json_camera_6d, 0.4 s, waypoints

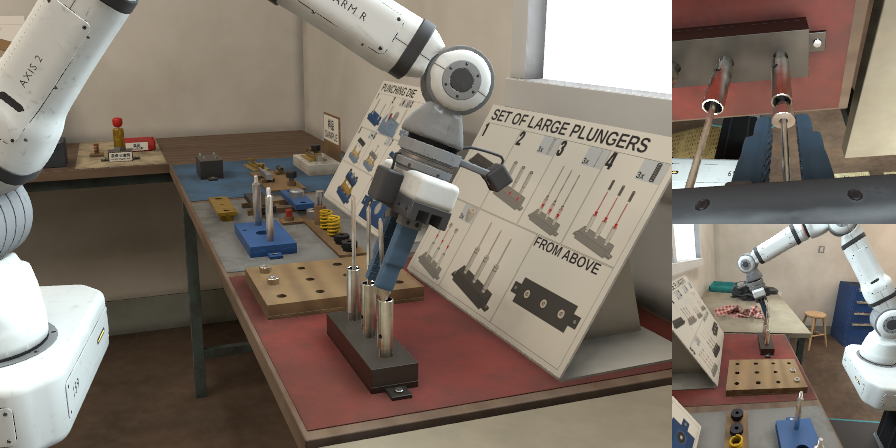R 51 56 829, -35 93 14, 29 25 -92, 19. Camera 392, -2 -97 -26
{"arm": {"position": [0.051, 0.056, 0.829], "rotation": [0.891, 0.279, 0.357, 0.293, 0.245, -0.924], "gripper": 0.019}}

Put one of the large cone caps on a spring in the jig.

{"arm": {"position": [0.051, 0.069, 0.833], "rotation": [0.891, 0.280, 0.356, 0.292, 0.245, -0.924], "gripper": 0.011}}
